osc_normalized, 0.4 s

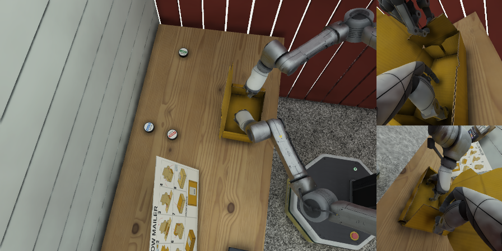R 641 -308 132, 18 -24 -95, 33 93 -17, 0, tips 18 42 121, 19 60 122, 7 49 67, -11 47 60. L 644 -176 17, 0 0 -100, -55 83 0, 45, tips 12 -9 133, 17 -93 134, 7 -47 80, -11 -44 71. Base. Camera 718 327 1388, 13 -31 -94, -98 -18 -7

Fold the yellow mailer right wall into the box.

[-0.010, -0.233, -0.015, 0.082, -0.019, -0.014, 0.99, -0.006, -0.062, 0.018, -0.013, 0.055, 0.023, 0.000, 0.000, 0.000, 0.000, 0.000, 0.000, 0.000, 0.000, 0.000, 0.000, 0.000, 0.000, 0.42, 0.001, 0.010, 0.005, 0.001, -0.009, -0.002, 0.000, 0.000, 0.000, 0.000, 0.000, 0.000, 0.000, 0.000, 0.000]
